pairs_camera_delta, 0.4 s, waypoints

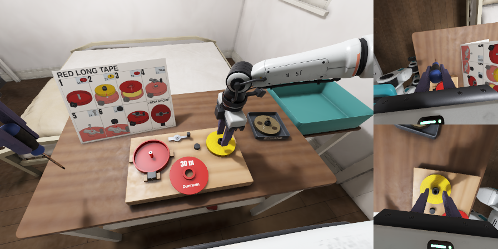R 136 49 581, 0 65 76, 14 75 -64, 44. L -378 42 359, 0 64 76, -19 -75 63, 29. Base. Head -8 50. Camera 1348, 0 -64 -77

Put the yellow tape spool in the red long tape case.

R: position x=+0 y=+13 z=+16 rotation rx=+0.0 ry=+0.2 rz=+0.4 | L: position x=+0 y=+0 z=+0 grip=-8 | base forward=+0 left=+0 turn_left=+0.0
